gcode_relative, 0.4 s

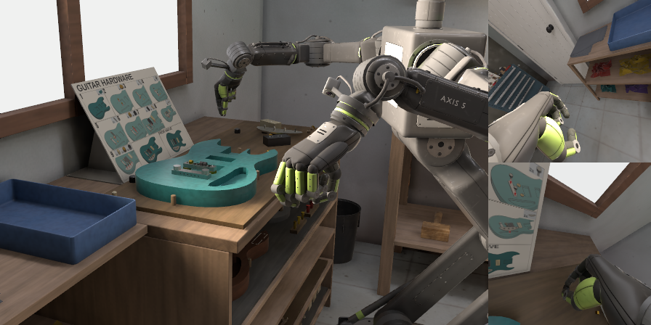R 536 -426 128, 1 0 -100, 39 -92 0, 0, tips 15 37 124, 16 57 125, 6 45 62, -10 43 56, -22 41 51. L 363 577 186, 0 0 -100, -92 -39 0, 11, tips 17 -28 106, 17 -65 108, 7 -44 74, -10 -40 66, -21 -39 59. Base. Camera 457 1360 496, 0 -96 -29, -100 -1 1

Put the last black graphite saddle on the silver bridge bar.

T1 G91 G1 X4.4 Y109.0 Z0.4 A-0.1 B-1.1 C32.9 S0.0
